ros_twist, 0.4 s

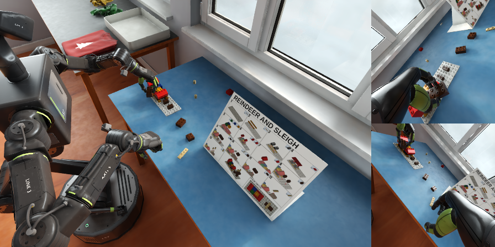R 381 -243 145, 1 -1 -100, 82 57 0, 22, tips 15 21 124, 15 72 125, 6 43 74, -10 40 66, -21 39 60. L 459 184 94, 0 -6 -100, -97 24 -2, 26, tips 15 -26 124, 24 -66 125, 7 -67 125, -10 -42 56, -22 -42 51. Base. Camera 380 -759 875, 18 63 -75, 95 -30 -2

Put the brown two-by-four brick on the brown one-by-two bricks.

right_twist: {linear: {x: 0.000, y: 0.000, z: 0.000}, angular: {x: 0.00, y: 0.00, z: 0.00}}
right_gripper: {position: 0.022}
right_thumb: {thumb_x: 0.000, thumb_y: 0.000, thumb_z: 0.000}
right_index: {index_x: 0.000, index_y: 0.000, index_z: 0.000}
right_middle: {middle_x: 0.000, middle_y: 0.000, middle_z: 0.000}
right_ring: {ring_x: 0.000, ring_y: 0.000, ring_z: 0.000}
right_little: {little_x: 0.000, little_y: 0.000, little_z: 0.000}
left_twist: {linear: {x: 0.099, y: -0.067, z: 0.009}, angular: {x: -0.05, y: -0.02, z: 0.63}}
left_gripper: {position: 0.011}
left_thumb: {thumb_x: 0.000, thumb_y: 0.000, thumb_z: 0.000}
left_index: {index_x: 0.000, index_y: 0.000, index_z: 0.000}
left_middle: {middle_x: 0.000, middle_y: 0.000, middle_z: 0.000}
left_ring: {ring_x: 0.000, ring_y: 0.000, ring_z: 0.000}
left_little: {little_x: 0.000, little_y: 0.000, little_z: 0.000}
cmd_vel: {linear: {x: 0.000, y: 0.000}, angular: {z: 0.000}}
